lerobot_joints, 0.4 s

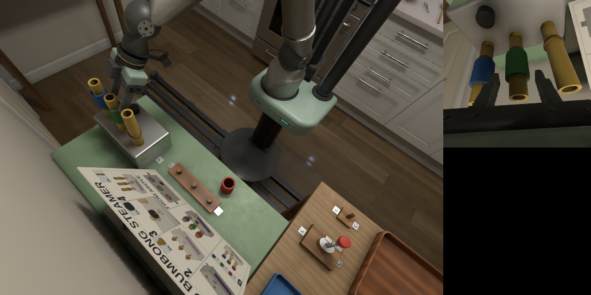R joints 18 21 -5 98 11 32 -16, 613 -214 217, 48 -12 -87, 24 97 0, 55. Torso joints 510. Camera 759 230 713, -42 -26 -87, -68 73 11
{"j1.pos": 18.2, "j2.pos": 20.8, "j3.pos": -4.6, "j4.pos": 98.2, "j5.pos": 10.5, "j6.pos": 32.3, "j7.pos": -15.9, "grip.pos": 50, "t1.pos": 510.0}

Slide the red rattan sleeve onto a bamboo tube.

{"j1.pos": 16.1, "j2.pos": 15.9, "j3.pos": -5.0, "j4.pos": 97.8, "j5.pos": 8.5, "j6.pos": 37.6, "j7.pos": -13.5, "grip.pos": 50, "t1.pos": 509.9}
